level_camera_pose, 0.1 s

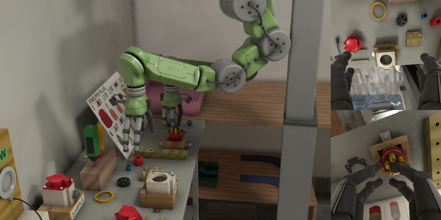R 4 713 1613, 0 100 0, -45 0 -89, 14, tips 19 -15 147, 18 15 146, -18 14 146, -18 -14 147. L -107 574 1199, 0 100 0, 29 0 96, 126, tips 18 74 147, 18 -74 147, -18 -74 147, -18 74 147. Base. Camera 1582, -1 37 93, 100 4 0
R501678653500600500455500411014t500500500i500500500m500500500r500500500 L473644550500600500529500596126t500500500i500500500m500500500r500500500 B500500500

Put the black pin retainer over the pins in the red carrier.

R501671654500600500455500411015 L471646553500600500534500594117t500490500i500510500m500510500r500490500
